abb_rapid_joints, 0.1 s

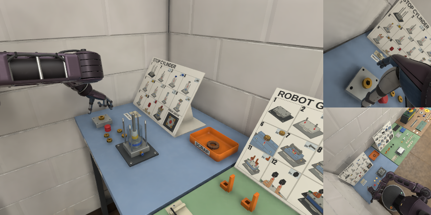R joints 84 -6 -111 94 46 -81 110, 444 160 924, 0 0 -100, 100 3 0, 81, tips 13 -11 103, 20 89 104, 5 90 105, -9 34 55, -18 33 50. Torso joints 724. Base. Camera 275 -691 1328, 46 77 -44, 86 -52 -1
MoveAbsJ [84.0,-6.5,-110.7,93.6,45.7,-80.8,110.2], vmax, fine, tool0;
g_MoveTo 80.6;
Set_thumb [12.6,-10.7,103.2];
Set_index [19.6,89.4,104.2];
Set_middle [5.2,89.7,105.2];
Set_ring [-8.7,33.7,55.0];
Set_little [-18.2,32.9,50.0];
Set_torso [723.8];
Set_base [0.0,0.0,0.0];

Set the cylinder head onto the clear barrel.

MoveAbsJ [79.9,-6.1,-110.6,91.9,41.6,-80.9,109.3], vmax, fine, tool0;
Set_thumb [12.7,-10.7,102.9];
Set_index [19.5,89.7,104.3];
Set_middle [5.3,89.9,105.2];
Set_ring [-8.7,33.7,55.2];
Set_little [-18.1,33.0,49.6];
Set_base [-0.1,0.1,0.0];
